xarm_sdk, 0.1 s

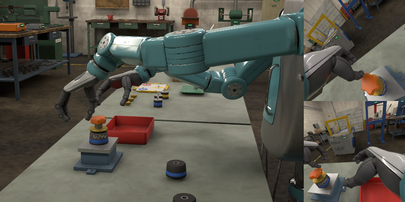R 622 -45 148, 12 78 -61, 99 -15 0, 71, tips 15 4 124, 21 90 126, 4 90 125. L 662 131 140, 0 0 -100, -99 -11 0, 41, tips 23 -24 123, 22 -81 125, 4 -81 126. Base. Camera 240 1224 459, 19 -96 -23, -98 -19 1
right.set_servo_cartesian([622.4, -45.2, 147.5, -179.7, -52.5, 81.0])
right.set_gripper_position(632)
right.move_thumb(15.0, 3.8, 124.5)
right.move_index(21.1, 90.0, 125.9)
right.move_middle(4.1, 90.3, 125.4)
left.set_servo_cartesian([661.9, 130.7, 140.4, -179.8, -0.3, -83.6])
left.set_gripper_position(366)
left.move_thumb(22.9, -24.4, 123.4)
left.move_index(21.6, -80.7, 125.2)
left.move_middle(4.1, -80.9, 125.6)
base.move(0.0, 0.0, 0.0)

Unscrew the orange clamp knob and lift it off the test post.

right.set_servo_cartesian([621.8, -44.6, 147.9, -179.8, -52.4, 81.0])
right.move_thumb(15.2, 3.5, 124.4)
right.move_middle(4.1, 89.9, 125.3)
left.set_servo_cartesian([634.4, 130.5, 136.4, -179.9, 0.2, -88.1])
left.set_gripper_position(449)
left.move_thumb(11.9, -14.4, 124.4)
left.move_index(21.6, -80.9, 125.2)
base.move(0.0, 0.2, 0.0)
